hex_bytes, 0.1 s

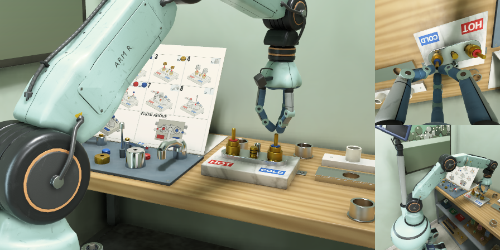R 209 278 1021, 0 100 -1, -36 1 93, 7, tips 0 -14 146, 9 5 146, -9 5 146. Base. Camera 387, 0 26 96, 100 -1 0

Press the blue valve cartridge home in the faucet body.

8628347BA8028027E4AFC800800800800800800800800800800800800
